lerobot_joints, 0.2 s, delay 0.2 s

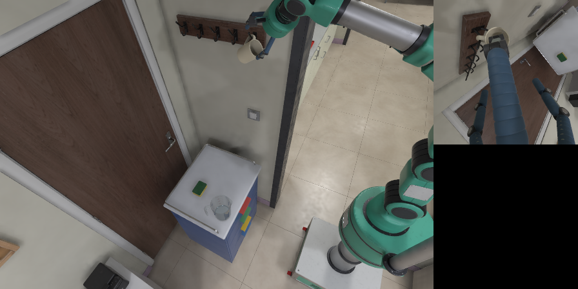R joints -3 6 -7 74 -28 73 100, 736 -95 1868, 56 -42 -72, -80 -2 -61, 120. Torso joints 286. Camera 404 711 2333, 39 -49 -78, -86 -49 -12
{"j1.pos": -3.1, "j2.pos": 6.3, "j3.pos": -7.4, "j4.pos": 73.6, "j5.pos": -28.0, "j6.pos": 73.0, "j7.pos": 100.2, "grip.pos": 94, "t1.pos": 285.7}

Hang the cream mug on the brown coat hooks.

{"done": true}
